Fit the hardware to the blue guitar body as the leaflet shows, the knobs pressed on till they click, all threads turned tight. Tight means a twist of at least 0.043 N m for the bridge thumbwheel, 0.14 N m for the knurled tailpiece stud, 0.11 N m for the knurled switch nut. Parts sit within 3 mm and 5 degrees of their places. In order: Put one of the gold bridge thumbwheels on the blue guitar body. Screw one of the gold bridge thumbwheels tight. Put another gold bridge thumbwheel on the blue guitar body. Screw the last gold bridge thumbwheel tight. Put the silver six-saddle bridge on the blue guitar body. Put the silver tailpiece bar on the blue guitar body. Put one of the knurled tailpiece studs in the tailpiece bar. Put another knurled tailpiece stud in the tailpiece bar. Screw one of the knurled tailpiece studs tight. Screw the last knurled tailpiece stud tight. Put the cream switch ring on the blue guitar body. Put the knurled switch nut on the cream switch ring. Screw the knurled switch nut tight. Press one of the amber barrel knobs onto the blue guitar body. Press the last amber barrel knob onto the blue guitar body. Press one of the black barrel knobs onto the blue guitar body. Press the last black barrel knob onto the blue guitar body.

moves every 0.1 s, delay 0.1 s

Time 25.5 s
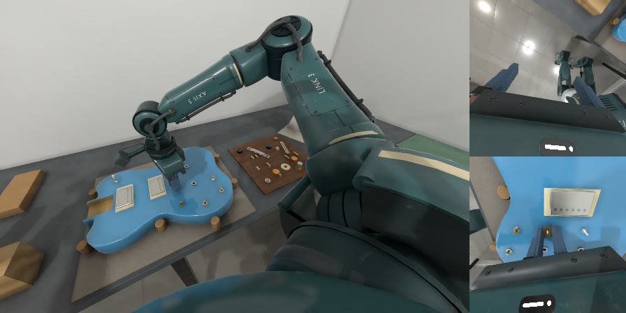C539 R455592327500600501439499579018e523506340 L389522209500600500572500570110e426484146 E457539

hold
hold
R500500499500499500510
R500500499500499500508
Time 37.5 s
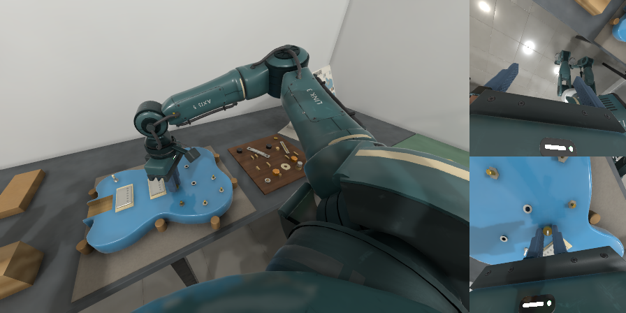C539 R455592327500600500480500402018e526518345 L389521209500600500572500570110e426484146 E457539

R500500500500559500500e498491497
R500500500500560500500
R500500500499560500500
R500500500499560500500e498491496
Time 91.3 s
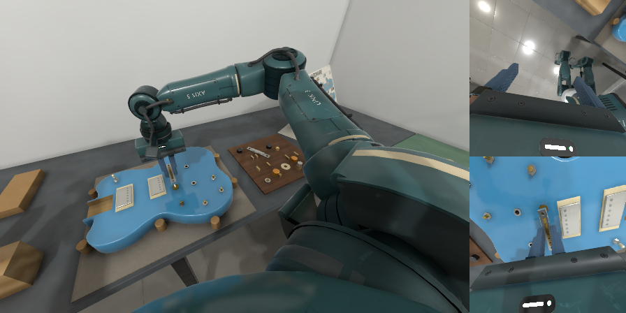C539 R451587335500600500412499452013e525519345 L389521209500600500572500570110e427484146 E457539

R500504500
hold
hold
R500500500
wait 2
R500502500
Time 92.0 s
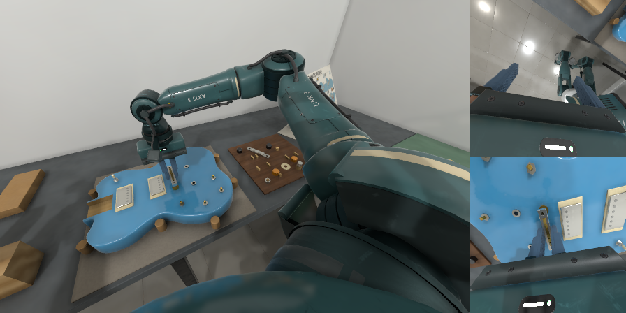C539 R451588335500600500412499452013e525520346 L389521209500600500572500570110e426484146 E457539

R500504500
R500505500
R500505500
hold
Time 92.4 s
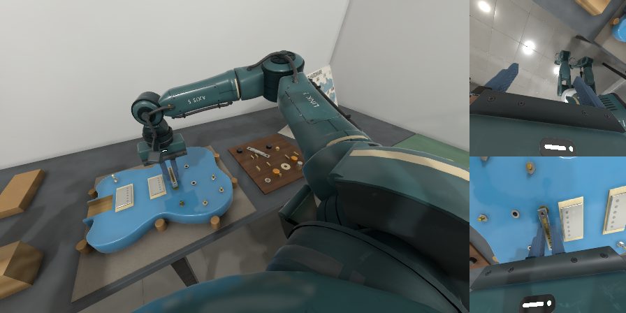C539 R451590335499600500412499452013e525520346 L389521209500600500572500570110e426484146 E457539

hold
hold
R500501500500500499510
R500501500500500499509
hold
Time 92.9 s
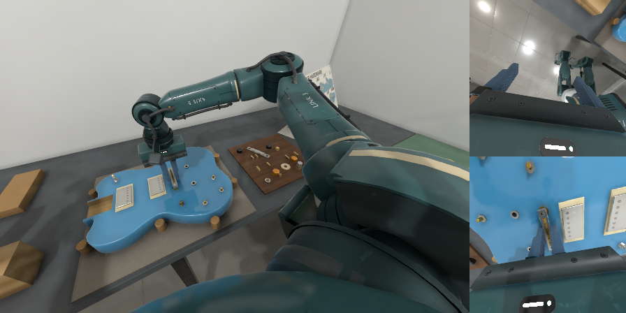C539 R451591335500600500412500452014e524520346 L389521209500600500572500570110e426484146 E457539

hold
R500496500
R500490500
R504483503500500501508
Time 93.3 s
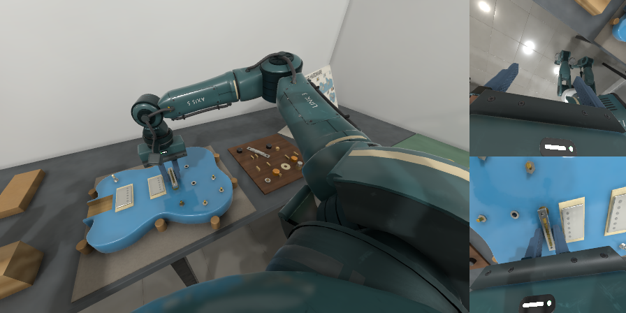C539 R451590335500600500412500452022e524520346 L389521209500600500572500570110e426484146 E457539

R512476509500498501500
R524477517500496500500
R537488526500495500500e538498502
R544497532500493500500e545503501
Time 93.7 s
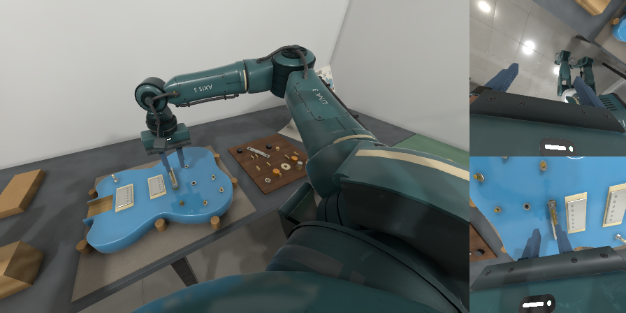C539 R456582339500600500413500450030e531518346 L389521209500600500572500570110e427484146 E457539

R547501534500492500500e546507499
R546501534500491499500
R546500534501491499500
R546500534501491500500
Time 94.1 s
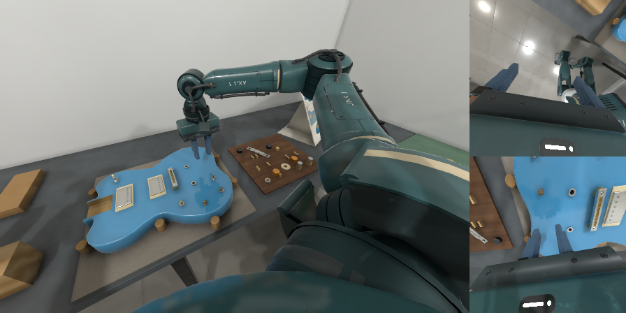C539 R475581353500600500420499440030e550520346 L389521209500600500572500570110e426484146 E457539

R546500533500491500500
R546500534500491500500
R546500533500491499500
R545502533501491499500
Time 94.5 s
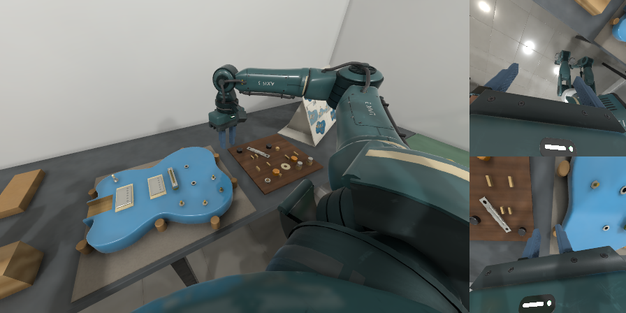C539 R495581368499600500428499430030e566526343 L389521209500600500572500570110e426484146 E457539

R544506533501492500500e520506491
R540515529500493500500e517508492
R530524522500494500500e511510495
R520527515500495499500e506507497
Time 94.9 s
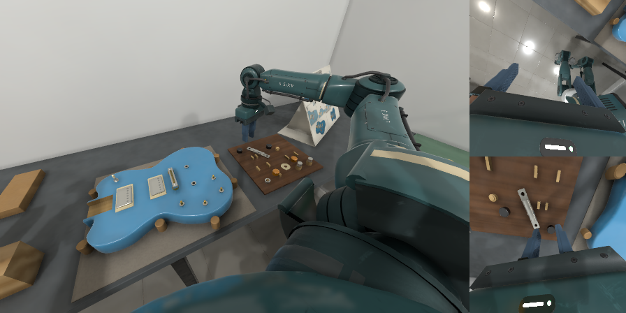C539 R514584382499600500437499422030e576530339 L389521209500600500572500570110e426484146 E457539

R512519509501497499500
R506510505
R502504502
hold
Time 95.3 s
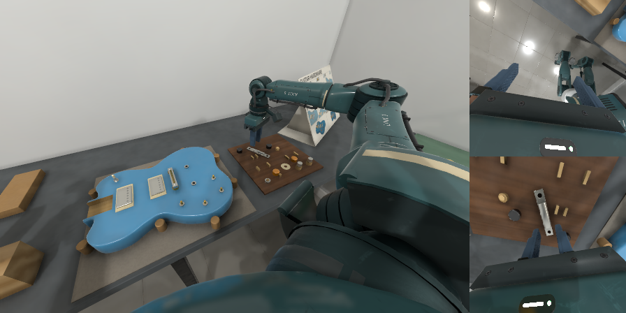C539 R520592387500600500441500419030e577532338 L389521209500600500572500570110e426484146 E457539

hold
R501505499
R501511499
R502518500
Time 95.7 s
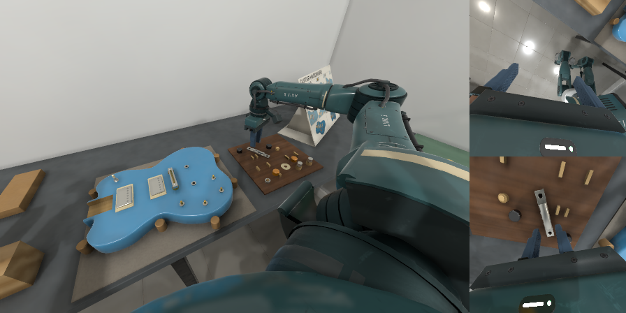C539 R520594387500600500441500419030e577533338 L389521209500600500572500570110e426484146 E457539

R501522500
R500519500
R500512500
R500506500
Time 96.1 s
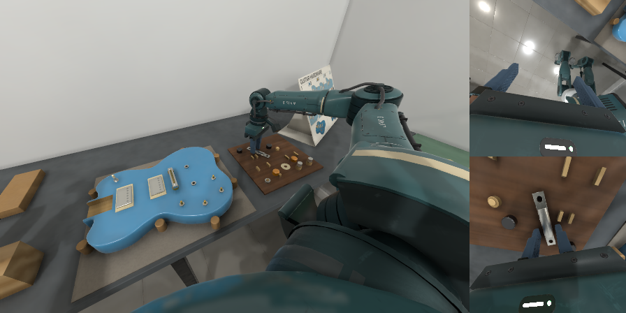C539 R521602386500600500441500419030e577534338 L389521209500600500572500570110e426484146 E457539

hold
hold
R500499500500500500470
hold
hold
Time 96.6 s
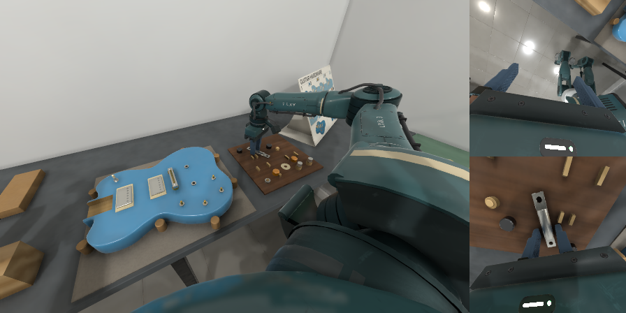C539 R521603387500600500441500419029e577534338 L389521209500600500572500570110e426484146 E457539

hold
hold
hold
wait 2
R500494500
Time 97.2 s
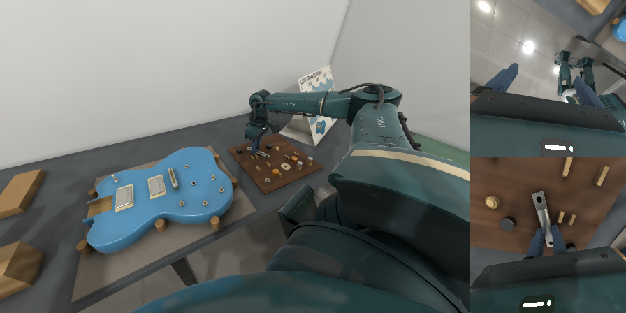C539 R521603387500600500441500419017e577534338 L389521209500600500572500570110e426484146 E457539

R500485500
R499470499500502501500
R496459497500503500500
R484457489500505500500
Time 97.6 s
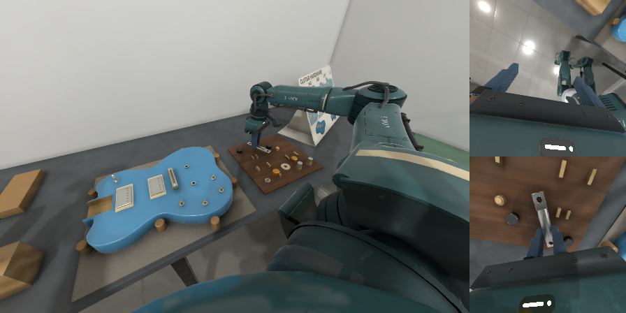C539 R520594386499600500439500420017e578534338 L389521209500600500572500570110e426484146 E457539

R470463480499508500500
R459478472499509500500e482484508
R453491468500509499500e477485510
R451498466500510500500e473488511
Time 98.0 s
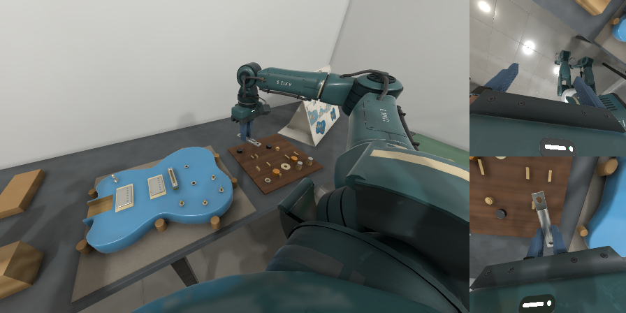C539 R507581377500600500431500428017e574529340 L389521209500600500572500570110e426484146 E457539

R450500466499510500500e470489511
R450500466499510500500e467488510
R450500466500510500500e463488509
R451501466500510501500e460487507
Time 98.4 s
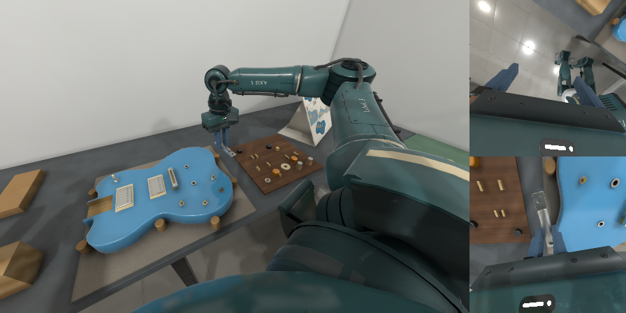C539 R485581362501600500421501439017e561523344 L389521209500600500572500570110e426484146 E457539

R451502467500510501500e457491506
R456507470499508500500e459494504
R463512475499507500500
R476514484
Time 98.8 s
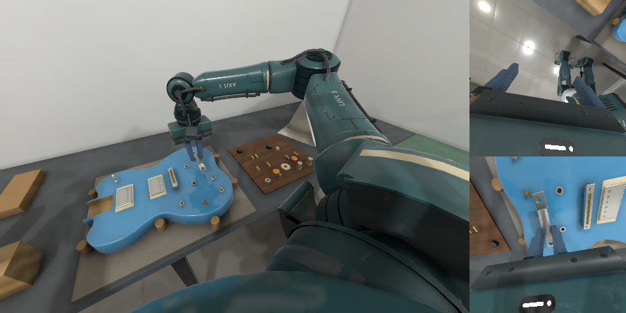C539 R466583349501600500414501449017e543519347 L389521209500600500572500570110e427484146 E457539

R487512491500502501500
R495507497
R499502499500501500500
hold
